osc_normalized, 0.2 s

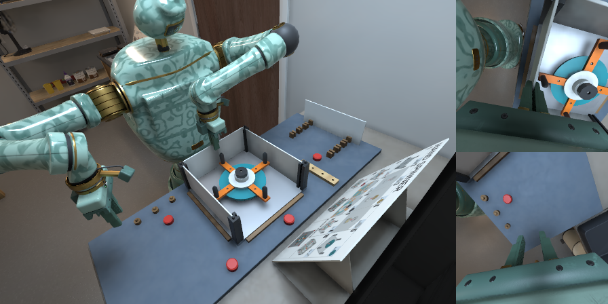R 422 -373 999, 0 1 -100, 94 -35 0, 30. L 317 -3 938, -1 0 -100, 100 -1 -1, 3. Base. Camera 893 -313 1452, -65 40 -65, 62 78 -13

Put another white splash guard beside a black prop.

[0.000, 0.000, 0.000, 0.000, 0.000, 0.000, 0.45, 0.002, -0.004, -0.043, 0.000, 0.000, 0.000, 1.00, 0.000, 0.000, 0.000]
